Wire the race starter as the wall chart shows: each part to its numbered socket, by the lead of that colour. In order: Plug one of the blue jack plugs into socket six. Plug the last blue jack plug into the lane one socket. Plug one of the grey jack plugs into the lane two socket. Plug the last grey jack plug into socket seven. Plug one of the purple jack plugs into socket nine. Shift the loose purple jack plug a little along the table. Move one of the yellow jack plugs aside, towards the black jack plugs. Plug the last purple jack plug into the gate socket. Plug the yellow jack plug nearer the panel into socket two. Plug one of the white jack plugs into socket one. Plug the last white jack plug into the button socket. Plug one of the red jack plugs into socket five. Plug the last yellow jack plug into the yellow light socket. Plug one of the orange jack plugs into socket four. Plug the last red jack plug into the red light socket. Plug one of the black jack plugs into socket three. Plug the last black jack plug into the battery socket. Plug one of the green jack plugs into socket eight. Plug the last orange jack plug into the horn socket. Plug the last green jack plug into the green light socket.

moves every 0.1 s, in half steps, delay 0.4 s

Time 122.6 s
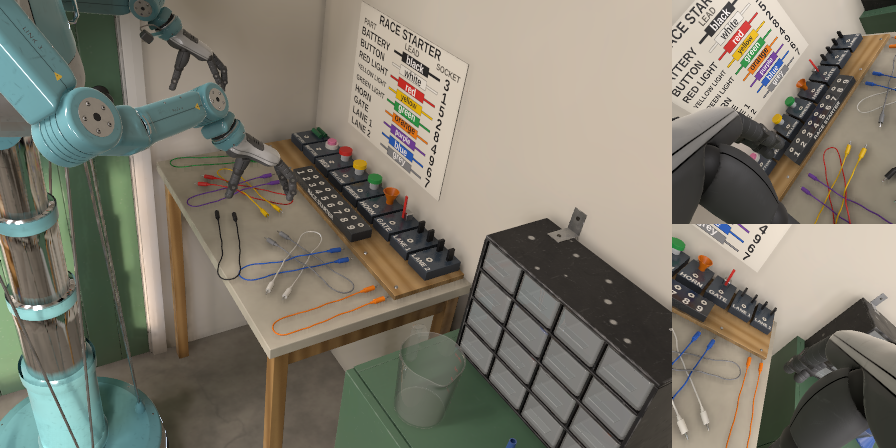C535 R478675522500600500598500518096t515488623i521606624m504606625e420610454 L431664618500600500402500482096t515512623i521394624m504394625e335612618

hold
B504499496
B516495486
B530490472
B542486461
B550483455
B551482454
B547483457
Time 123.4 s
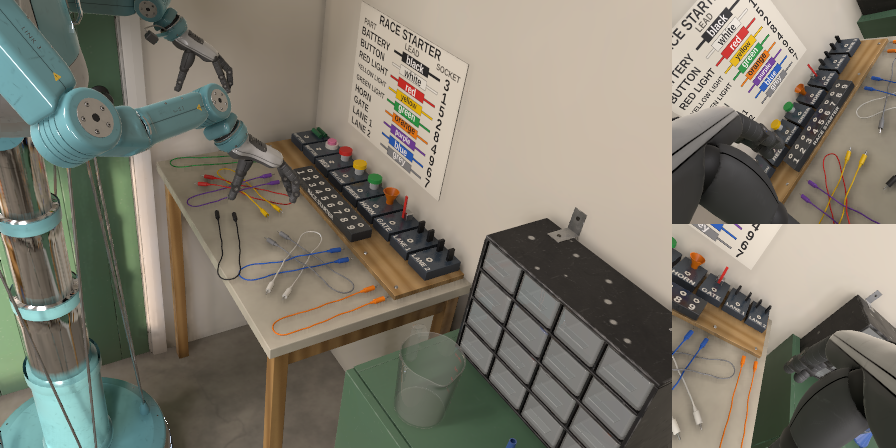C535 R481674518501600500599499515096t515488623i521606624m504606625e422610453 L437664616500600500401500485096t515512623i521394624m504394625e339612618

B539487464
B526491475
B511496488
hold
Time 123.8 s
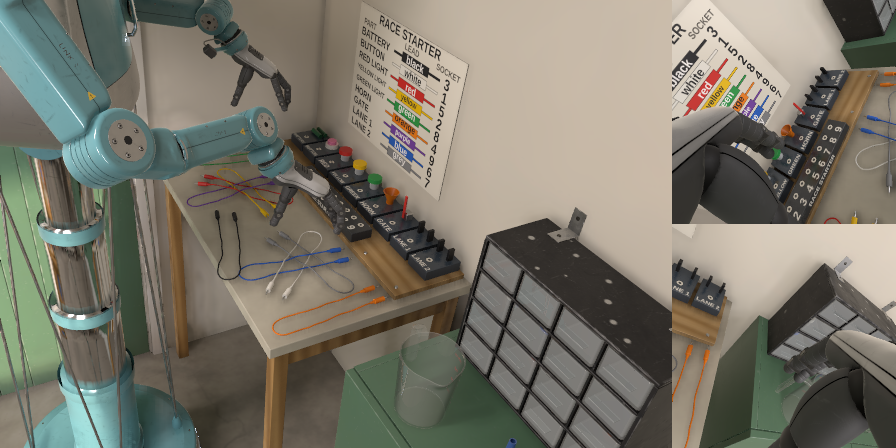C535 R505675497500600500600500501096t515488623i521606624m504606625e434610441 L474665599499600500400499499096t515512623i521394624m504394625e374612616

hold
hold
hold
hold
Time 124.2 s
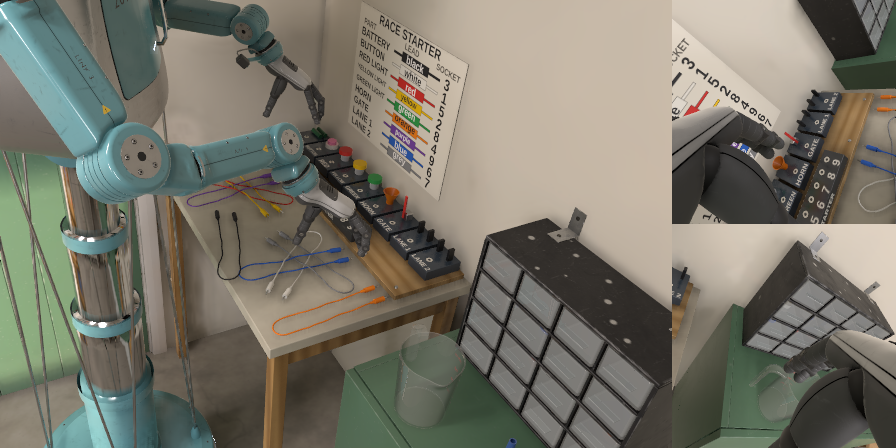C535 R513675485499600500600501495096t515488623i521606624m504606625e440610433 L489665590499600500400499505096t515512623i521394624m504394625e395612613

hold
hold
hold
hold
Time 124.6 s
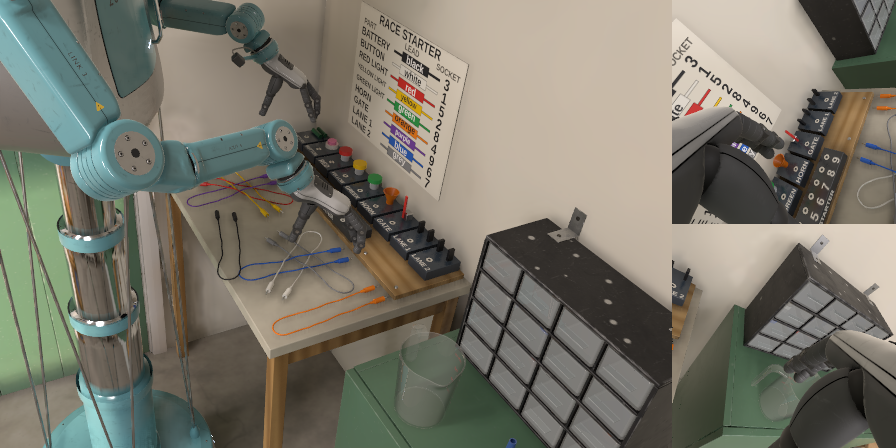C535 R512675486500600500600500495096t515488623i521606624m504606625e440610434 L488664591500600500400500505096t515512623i521394624m504394625e394612613

R502500499
Re502508496 Le499508503
Re501514494 L500498500e501514504
Re503516493 L498498501e502516506
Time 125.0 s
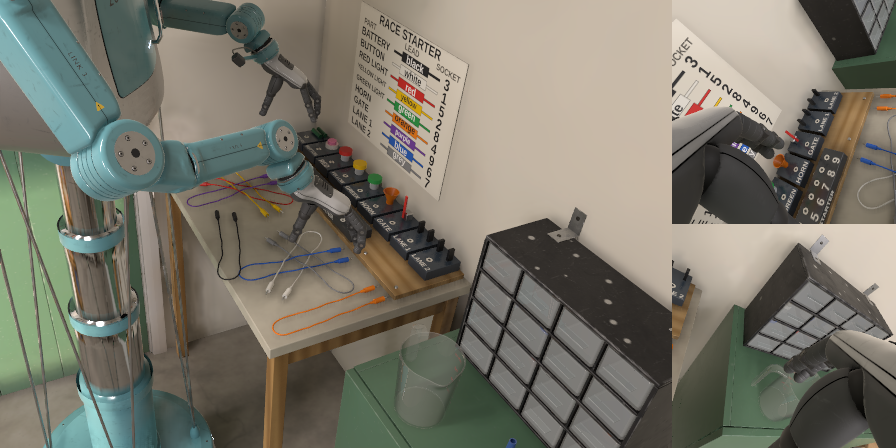C535 R512675486500600500600500495096t515488623i521606624m504606625e440610434 L488664591500600500400500505096t515512623i521394624m504394625e394612613

Re503516493 Le503516508
Re503520493 Le503518508
Re505522492 Le503522508
R500498500e506524491 Le504524509
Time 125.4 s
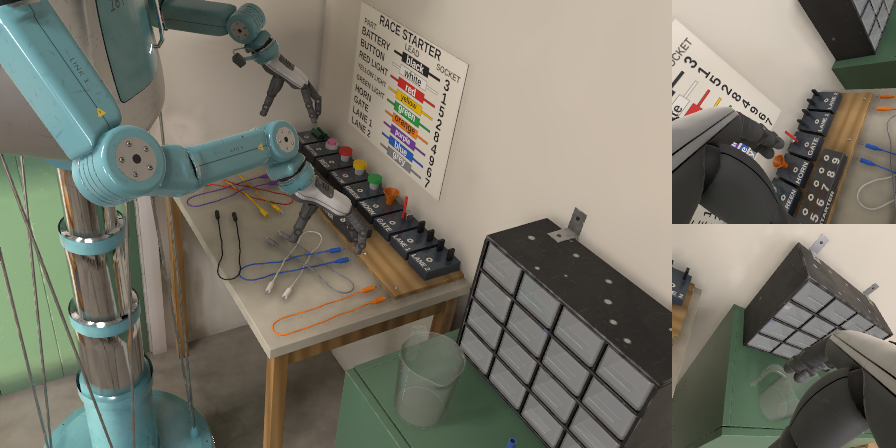C535 R512675486500600500600500495096t515488623i521606624m504606625e440612433 L488664590500600500400500505096t515512623i521394624m504394625e394613613

Re506526491 Le505526511
Re506528491 L500498500e507530510
Re509530492 Le508532512
Re509532492 Le510534512
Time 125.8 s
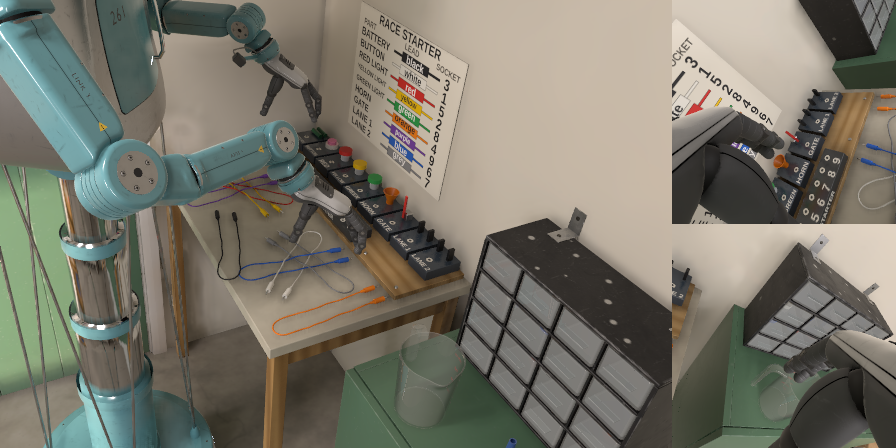C535 R512675486500600500600500495096t515488623i521606624m504606625e441616431 L488664591500600500400500505096t515512623i521394624m504394625e395617615

Re510534493 Le510534512
Re510534493 Le512534511
Re511532495 Le513534513
Re511532495 Le515534512
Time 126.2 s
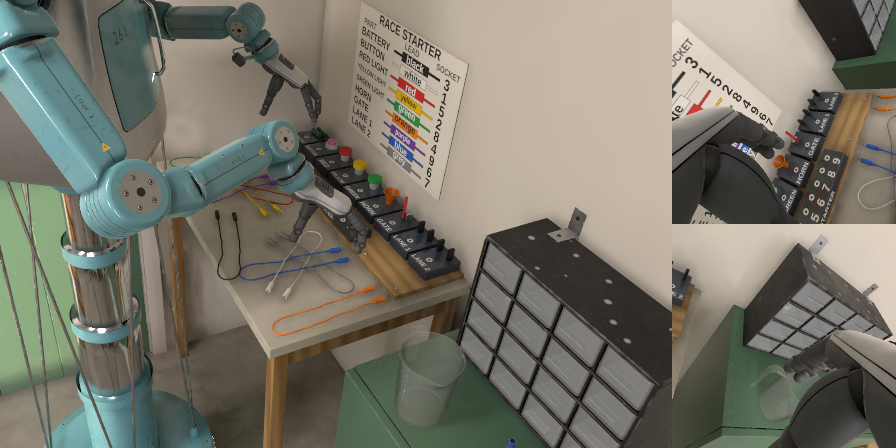C535 R512675486500600500600500495096t515488623i521606624m504606625e442622429 L488664591500600500400500505096t515512623i521394624m504394625e396623617

Re512532497 Le515532512
Re512532497 Le517532511
Re512532497 Le518532512
Re513532498 Le519532511
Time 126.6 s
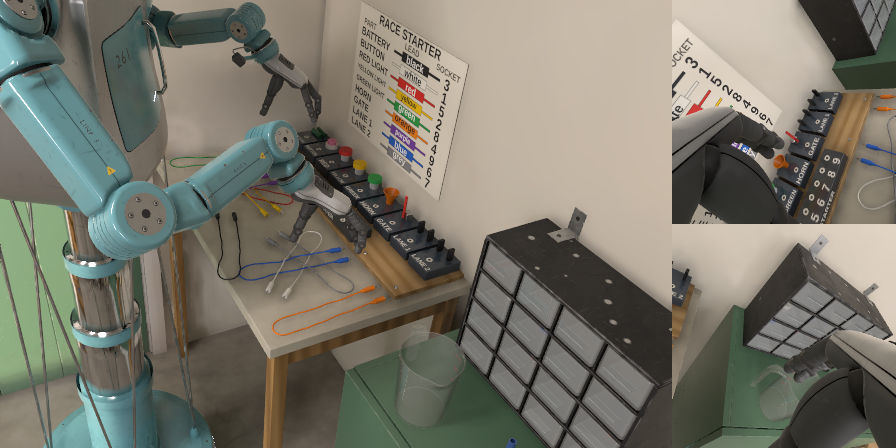C535 R512675486500600500600500495096t515488623i521606624m504606625e444629428 L488664591500600500400500505096t515512623i521394624m504394625e398631620

Re513530498 Le519532511
Re514530500 Le521530510
Re514530500 Le522530512
Re517530501 Le524530511
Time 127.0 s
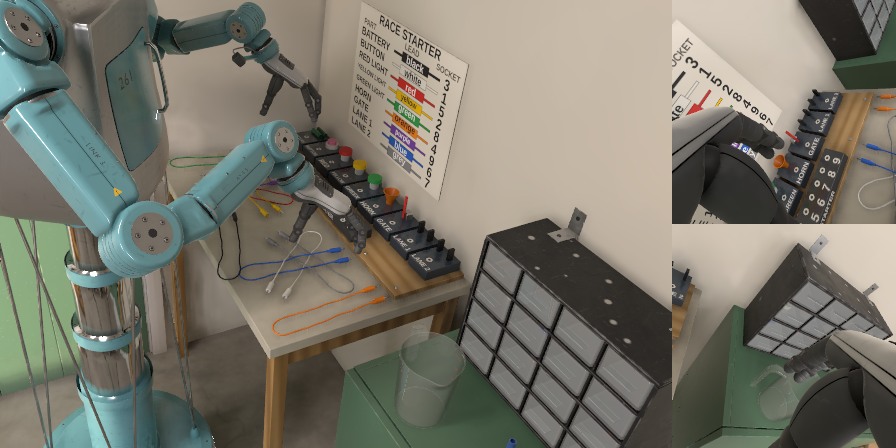C535 R512675486500600500600500495096t515488623i521606624m504606625e446636427 L488664591500600500400500505096t515512623i521394624m504394625e401638622

Re517530501 Le524530511
Re517530501 Le525530510
Re516526502 Le524526511
Re514522503 L502502499e520520509
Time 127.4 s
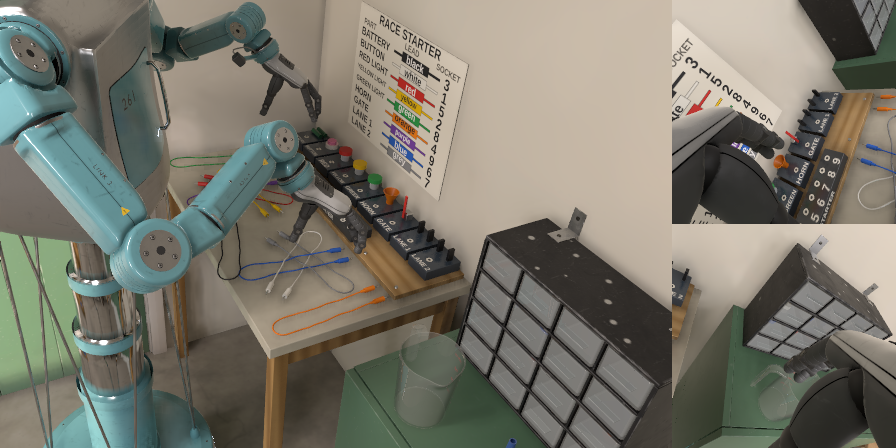C535 R512675486500600500600500495096t515488623i521606624m504606625e449643426 L488664591500600500400500505096t515512623i521394624m504394625e406645625

R500502500e511518502 Le516516506
Re508514502 Le512514504
Re508510502 Le509510503
hold
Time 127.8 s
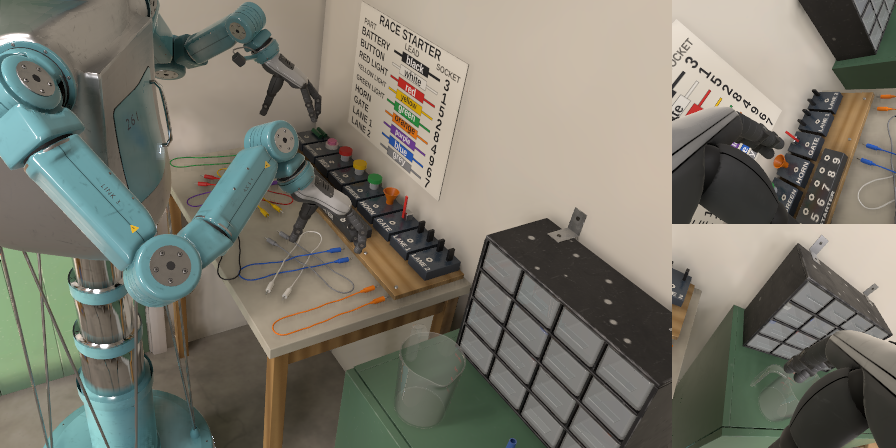C535 R512674486500600500600500495096t515488623i521606624m504606625e453649426 L488664591500600500400500505096t515512623i521394624m504394625e411651627

Re504508502 Le504506502
R500502500
L500502500
hold
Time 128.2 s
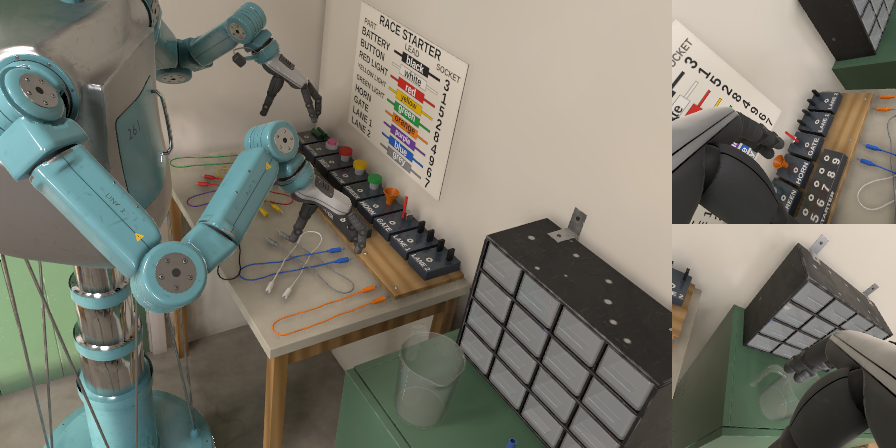C535 R512675486500600500600500495096t515488623i521606624m504606625e455653427 L488664590500600500400500505096t515512623i521394624m504394625e414654628

hold
hold
Lm500501500
Li498500500m500515500
Li496500500m500547485
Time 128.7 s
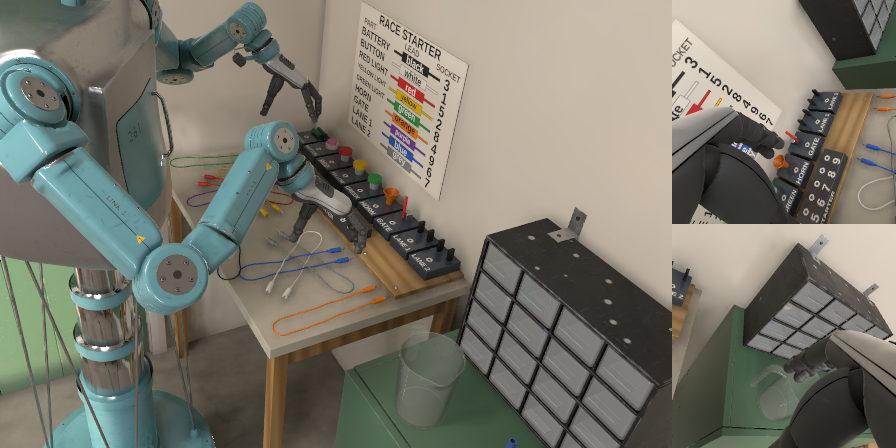C535 R512675486500600500600500495096t515488623i521606624m504606625e455653427 L488664591500600500400500505096t515512623i521394624m504394625e415655628

Li495500500m501554465
Lm502540454
Li498500500m502517465
hold
hold
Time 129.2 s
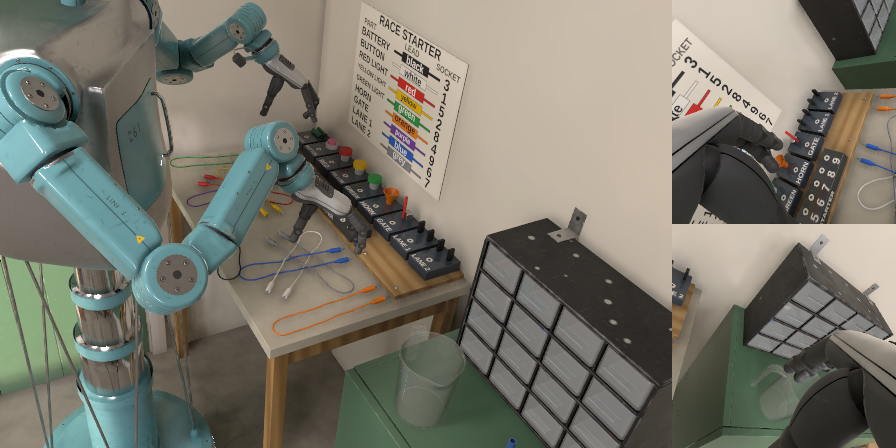C535 R512675486500600500600500495096t515488623i521606624m504606625e455653427 L488664591500600500400500505085t515512623i518395624m504429618e414655628

hold
Rm500499500
Ri498500500m500485500
Ri496500500m500453485
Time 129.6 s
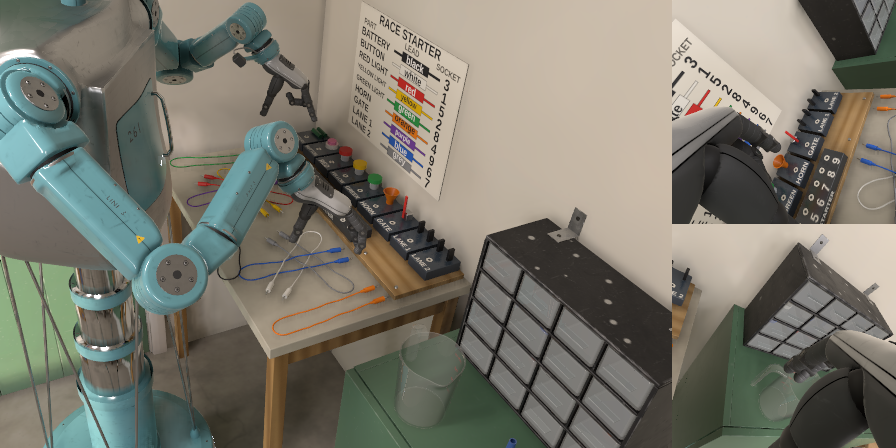C535 R512675486500600500600500495096t515488623i521606624m504606625e455654427 L488664591500600500400500505072t515512623i516395624m506457575e414655628

Ri495500500m501445465
Rm502460454
Ri498500500m502483465
hold
hold
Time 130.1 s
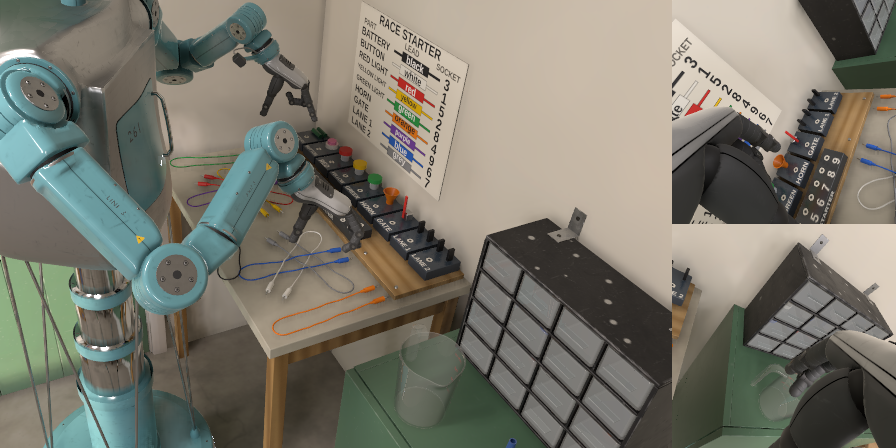C535 R512675486500600500600500495085t515488623i518605624m504571618e455654427 L488664591500600500400500505072t515512623i516394624m506457575e414655628

hold
L502502484497500499500t500495501i500505501
L502504463491502501500t500489501i500511501
L507508434482502502500t500488501i500512501
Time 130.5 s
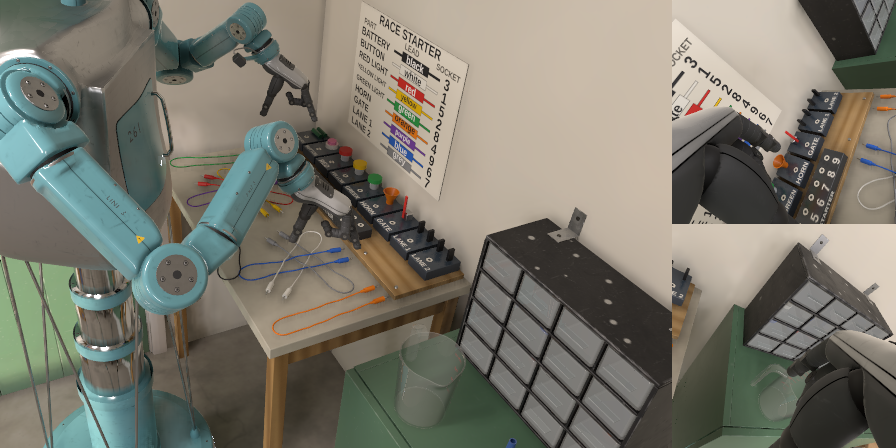C535 R512675486500600500600500495072t515488623i516605624m506543575e455654427 L488664591500600500400500505072t515512623i516394624m506457575e414655628

L509512408474504500500t500489499i500513495
L511516393468506502500t500490493i500513487
L512518387466506503500t500488485i500513483
L512518387466504503500t501489484i501510488
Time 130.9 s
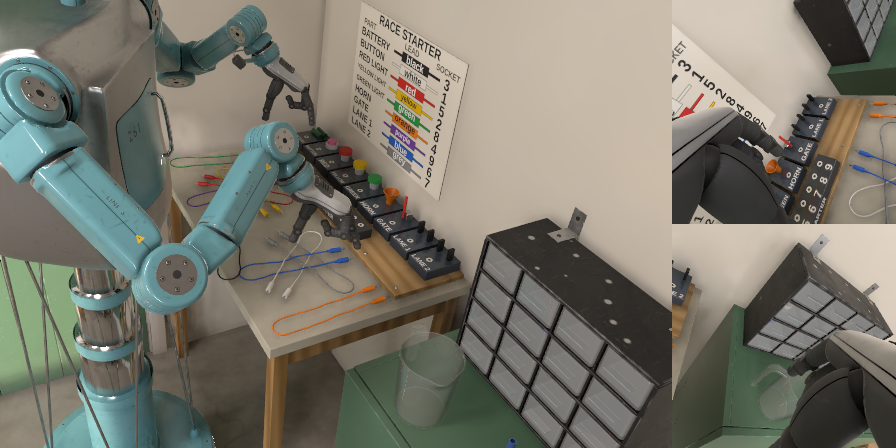C535 R512675486500600500600500495072t515488623i516606624m506543575e455654427 L488665585499600495400499506059t515504624i516403625m506457575e416656627

L512518387466504503500t501491489i501510495
L511518395468506502500t501488495i501509499
L509520408472504501500t501490498i501505500
L507518434481502500500t501492499i501505500
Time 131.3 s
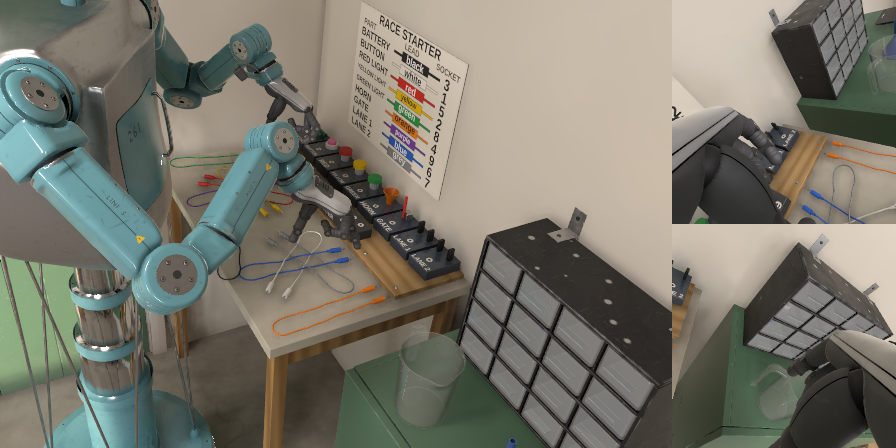C535 R512675486500600500600500495072t515488623i516606624m506543575e455654427 L491668561497596473400499510034t516488614i516422610m506457575e423664617

L504514462488502500500t499503499i500502499
L501508483t500499499i501507498m500500497
Lt500501500i500501500m500499500
Lt501497501m500500501
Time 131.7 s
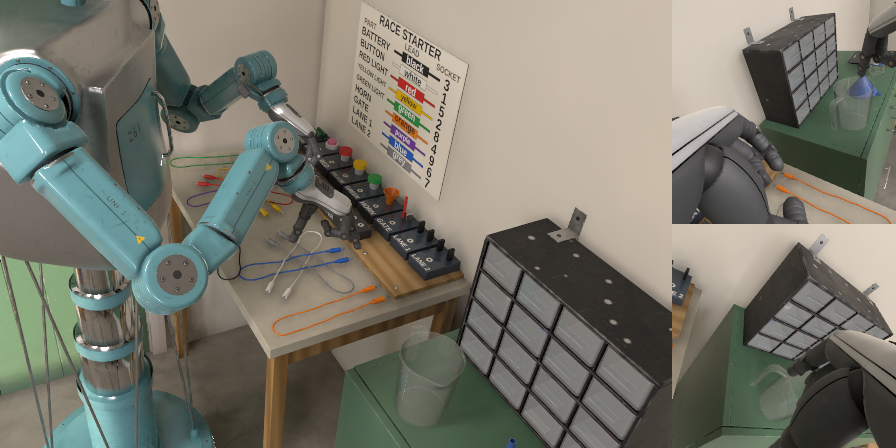C535 R512675486500600500600500495072t515488623i516606624m506543575e455654427 L493672538494588453401500513017t517476606i517431608m506457574e426672603

Lt500499500i500500501
Lt500494498i501506498m500500498
Lt500499500i500501500m500499500 B500501505
Lt500499501i499497501 B500502513
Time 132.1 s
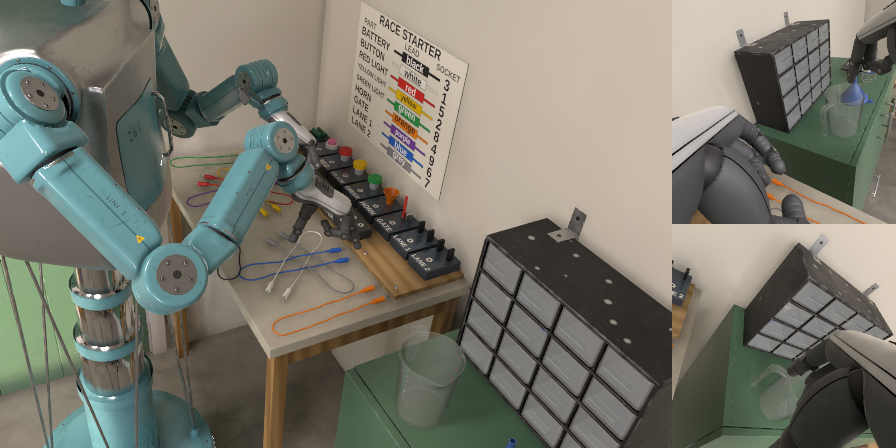C535 R512675486500600500600500495072t515488623i516606624m506543575e455654427 L493673535493586450401500514014t517475606i518435607m506456573e425674599

Li499496501m500500501 B499504521
B499506530
B500507538
B500509546
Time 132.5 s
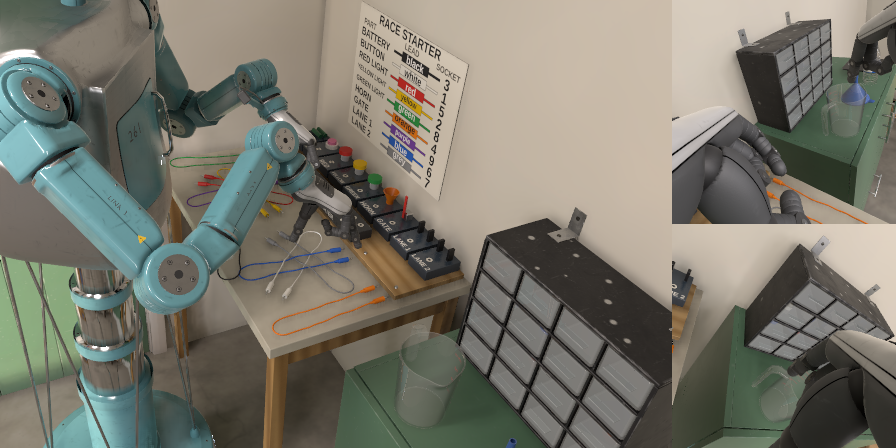C535 R512675488500600500600500496072t515488623i516606624m506543575e455654427 L493673536494586450401500512010t517472606i518437607m506456573e424674600

B499510553
B498511559
L498500501 B498512564
B499513569
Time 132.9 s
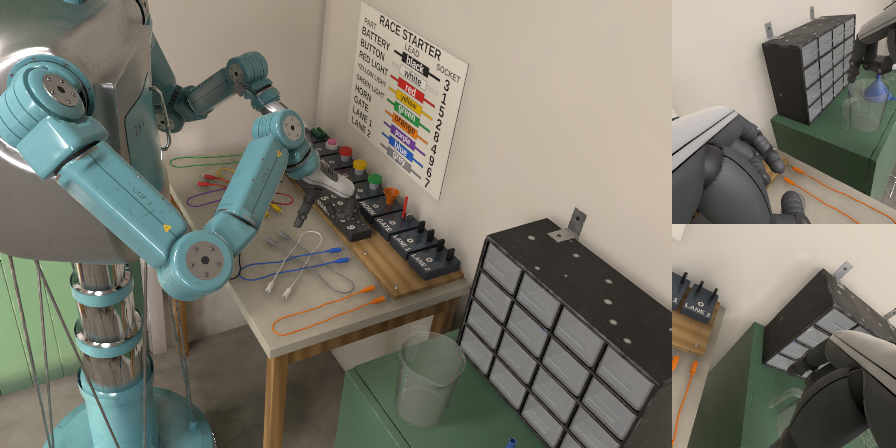C535 R514675502500600500600500506072t515488623i516606624m506543575e463654435 L490673549499586450400500502012t517472607i517434608m506456574e416674604

B499513573
B498514576
B498515578
B498515579
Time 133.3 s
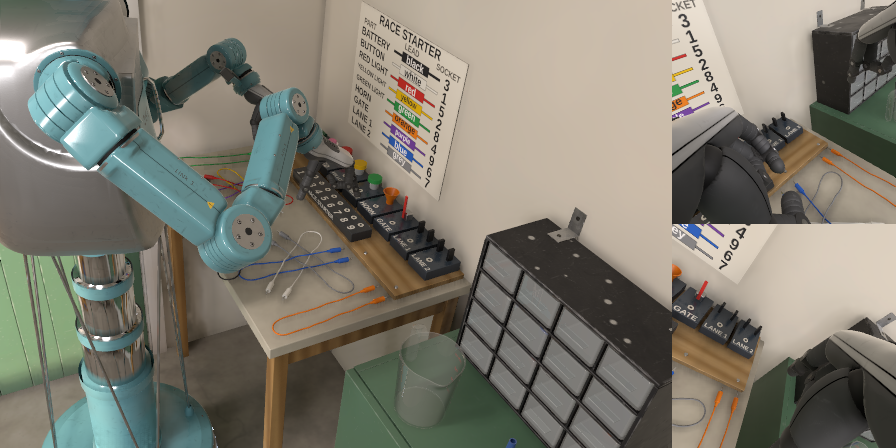C535 R513675530500600500597500525072t515488623i516606624m506543575e475653454 L480673571509586450401500483012t517472607i517434608m506456574e399674611

B498515579
B498514578
B499514576
B499513573
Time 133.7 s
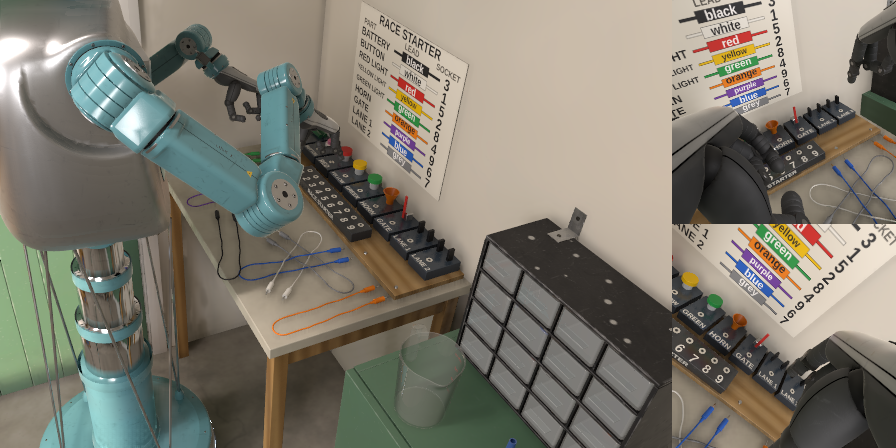C535 R504675564500600500588500548072t515488623i516606624m506543575e486653480 L463673596520586454408500460012t517472607i517434608m506456574e374674615

B499513569
B498512564
B499511558
B499510552
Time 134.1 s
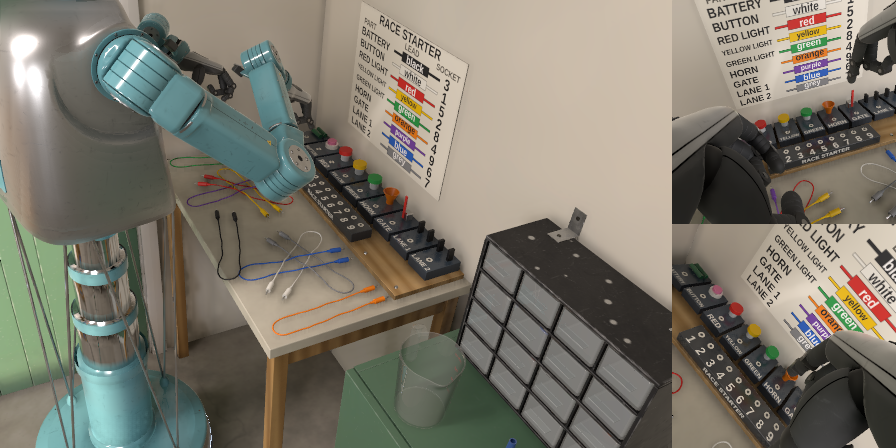C535 R488675595500600500574500567072t515488623i516606624m506543575e490653509 L440673616531586460421500439012t517472607i517434608m506456574e349674613

B499508545
B499507537
B500505529
B500504521
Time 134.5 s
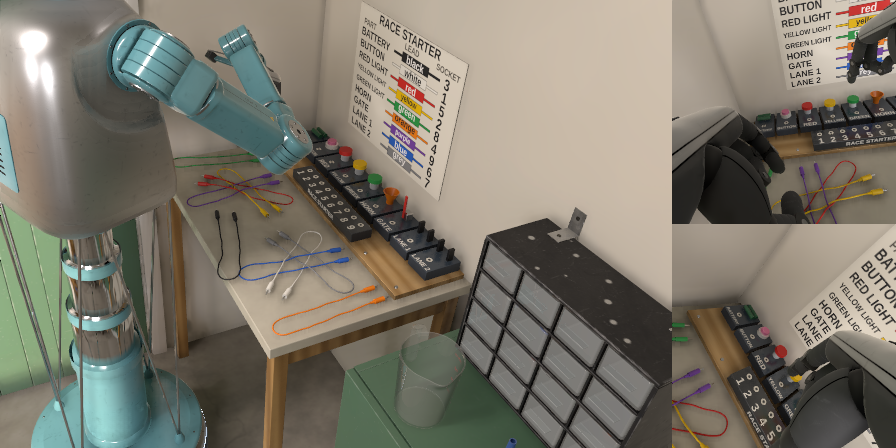C535 R469675616500600500559500580072t515488623i516606624m506543575e488653534 L419673628538586467434500425012t517472607i517434608m506456574e329674607

B500502512
hold
hold
hold
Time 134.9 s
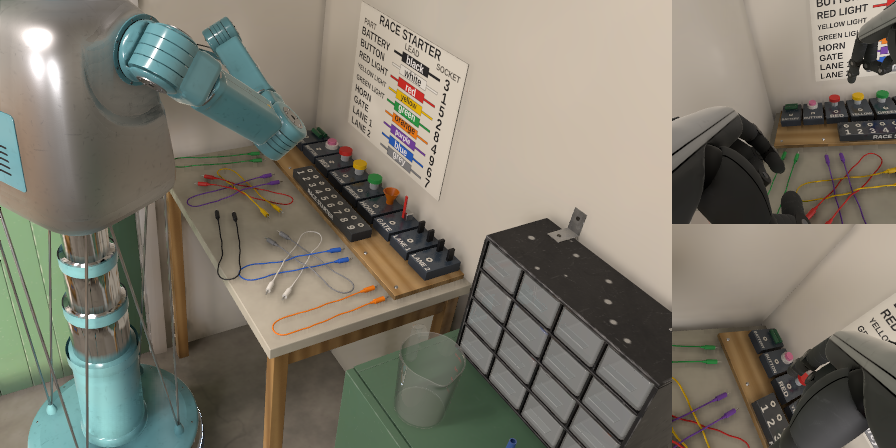C535 R458675626500600500550500586072t515488623i516606624m506543575e484653548 L406673632541586471442500418012t517472607i517434608m506456574e318674601

hold
hold
R508506490501504502500t500503501i500497501
R519514478502510503500t500509501i500491501
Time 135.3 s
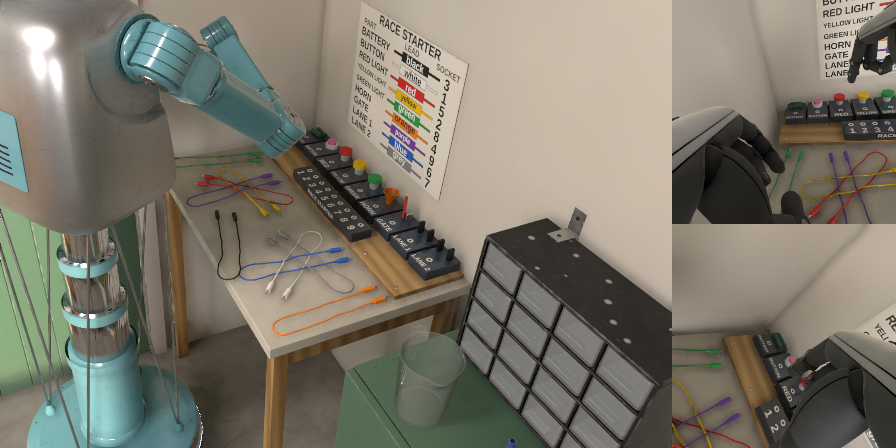C535 R457675627500600500549500587072t515488623i516606624m506543575e484654550 L405673632542586472443500418012t517472607i517434608m506456574e316674600

R530524466504528507500t500511501i500489501
R538532456509546511500t500511500i500488499
R543538448512556511500t500509497i500487490
R547542443512558511500t500511491i500486483
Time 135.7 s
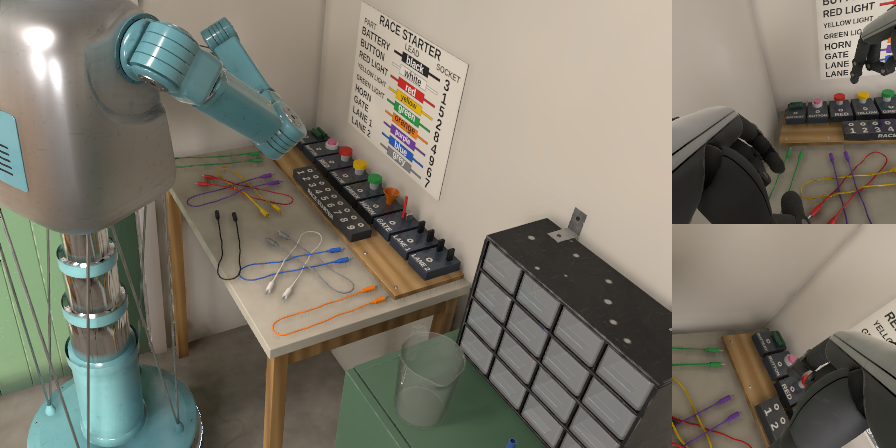C535 R458676626499600500551500586069t515489624i516603624m506543575e484654549 L404673633542586472443500418012t517472607i517434608m506456574e316674600

R548544442514560510500t500513483i500489485
R547544443515560509500i501491492e492526436
R547544443516560506500t500510491i501490498e490522437
R547546443517560504500t501510497i501495500e482522440
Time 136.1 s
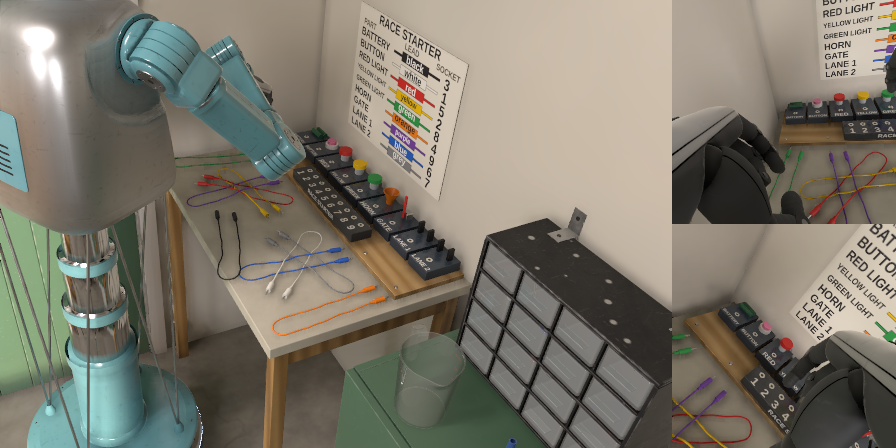C535 R466683616493599509577500564044t516504623i516584619m506543575e485660538 L405673633542586472443500418012t517472607i517434608m506456574e316674600

R547548443517560501500t502510499i501495500e477522443
R545550444519560500500t500502499i500499499e475520447
R545552444518560498500t500502498i501494497m500500498
R545554444517560496500t500498500i500497500m500501500
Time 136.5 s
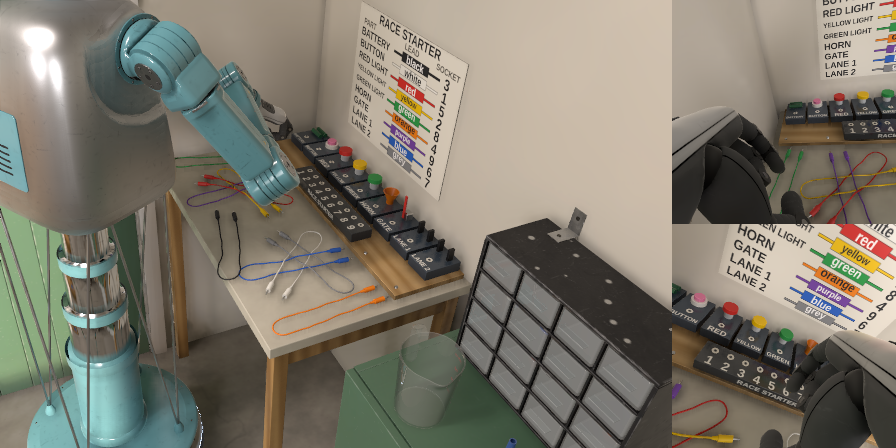C535 R476692604494597524597500523024t516518607i517571608m506543575e483666524 L405673633542586472443500418012t517472607i517434608m506456574e316674600

R543556446517560494500t501503500
R543558448516560492500t500501500i500500501
R545560449515560490500t500507498i501494498m500500498e466516489
R547564451514560489500t500501500i500500501m500499500e456520498
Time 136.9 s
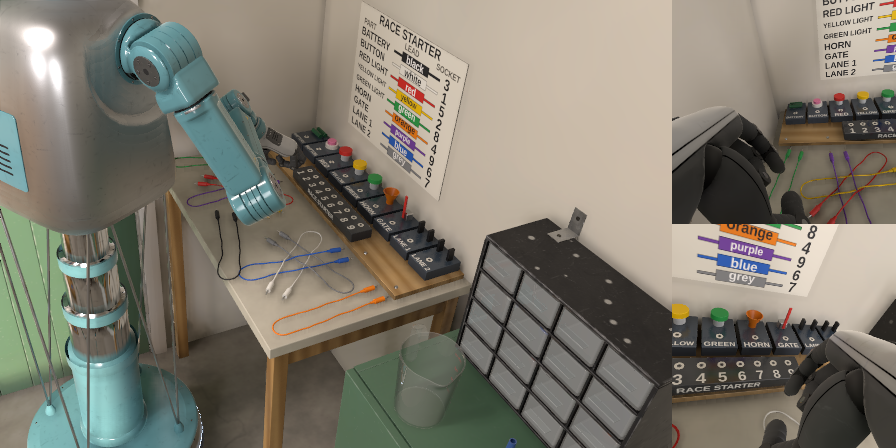C535 R487703593508593537598500479015t517525606i518566606m506543574e477670512 L405673633542586472443500418012t517472607i517434608m506456574e316674600

R548570452513560487500t500503499i500497499m500500499e428528511
R545578456512558485500t500499501i499503501m500500501e415528527
R543584463508546487500e435520535
R537582473505530492500
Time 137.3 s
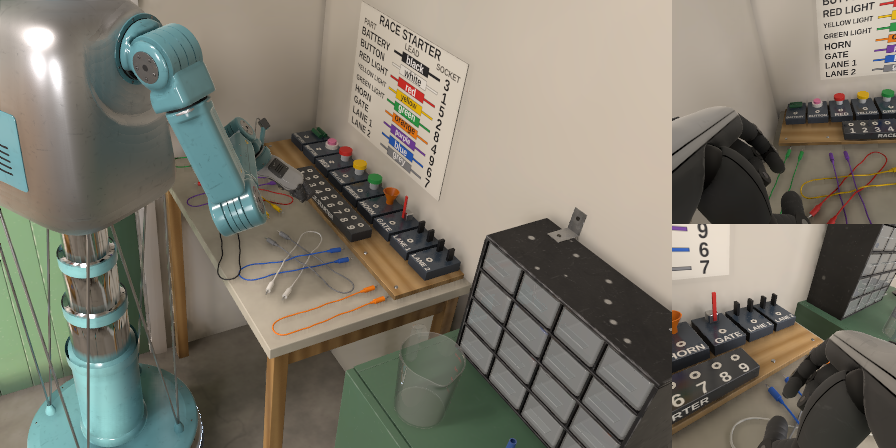C535 R498716581531586539579500438010t517528605i518563606m506544573e469674506 L404673633542586472443500418012t517472607i517434608m506456574e316674600

R527564487502514496500
R514540496e509496518
R506518501e513496508
R501504502500500500500
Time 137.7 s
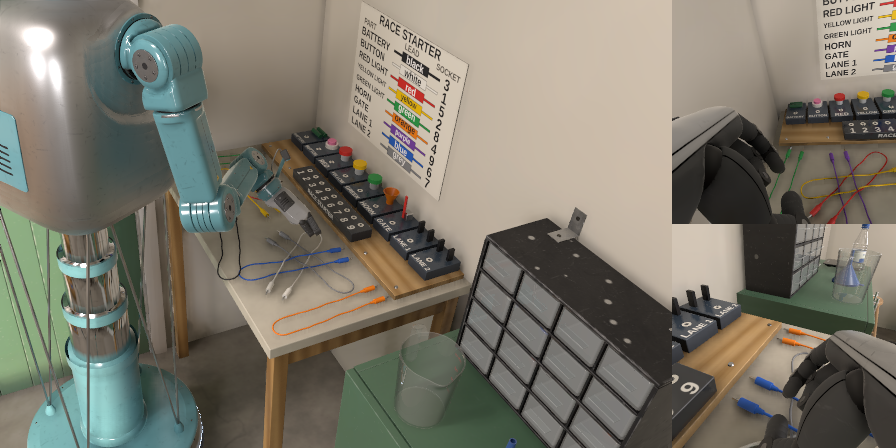C535 R508733572552580530550500413011t517528606i517565608m506544574e455679511 L404673633542586472443500418012t517472607i517434608m506456574e316674600

hold
R500500500
hold
R510502501499502503500
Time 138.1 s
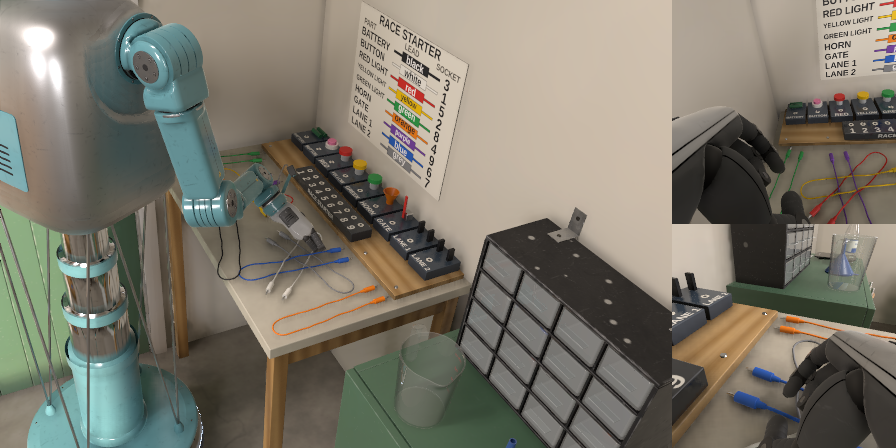C535 R511740571554579528547500412012t517528606i517566608m506544574e455679515 L405673633542586472443500418012t517472607i517434608m506456574e316674600

R519504504
R532508508498506504500
R538514507495508508500
R536518508497506507500
R529522505498504504500
